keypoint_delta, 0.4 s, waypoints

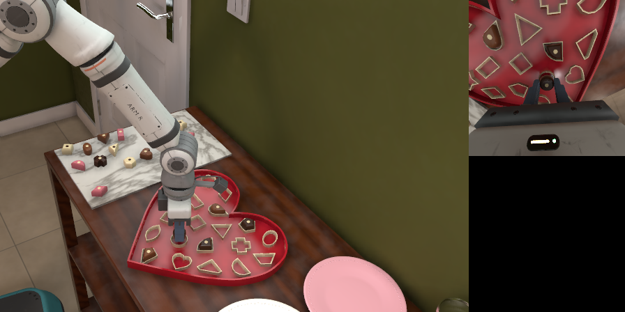R -61 832 752, 1 100 0, 9 0 -100, 29. Base. Camera 1657, 5 63 78, 100 -8 0

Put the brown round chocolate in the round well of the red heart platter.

R500516500500499496499499505 B500500500
